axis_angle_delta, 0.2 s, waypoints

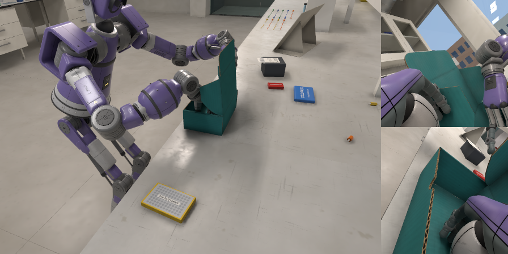R 530 -35 918, 12 -2 -99, 32 95 2, 41, tips 15 18 125, 21 74 126, 4 74 125, -12 75 122. L 570 135 1063, 25 -63 -73, -27 68 -68, 27, tips 15 -24 124, 21 -68 125, 4 -65 124, -12 -70 122. Base. Camera 807 -912 1479, -31 78 -55, 94 35 -2

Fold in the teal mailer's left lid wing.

right position: 0.1 -0.1 -1.9; rotation: -0.43 0.81 0.39 0.6; gripper: 2.6; thumb: -0.1 1.3 -0.1; index: 0.1 0.0 0.0; middle: 0.0 0.1 0.0; ring: -0.1 -0.1 0.0
left position: 0.2 -3.5 0.0; rotation: 0.06 0.06 1.00 9.0; gripper: 3.0; thumb: 0.0 0.0 0.0; index: 0.0 -0.1 0.0; middle: 0.1 -0.5 0.1; ring: 0.0 0.1 -0.1
base: 0.0 0.0 0.0
